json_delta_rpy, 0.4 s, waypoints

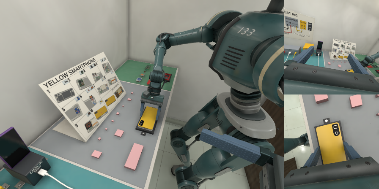R 371 -17 35, 9 35 -93, 97 -25 0, 74. L 334 427 369, 86 -50 -7, -50 -86 5, 110. Base. Camera 412 519 546, 1 -82 -58, -100 -5 6

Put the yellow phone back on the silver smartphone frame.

{"right": {"position": {"x": 0.0, "y": 0.2, "z": -2.7}, "rotation": {"roll": 0.1, "pitch": 0.0, "yaw": 0.1}, "grip": 0.82}, "left": {"position": {"x": 0.0, "y": 0.1, "z": 0.0}}, "base": {"forward": -0.2, "left": -0.1, "turn_left": 0.0}}
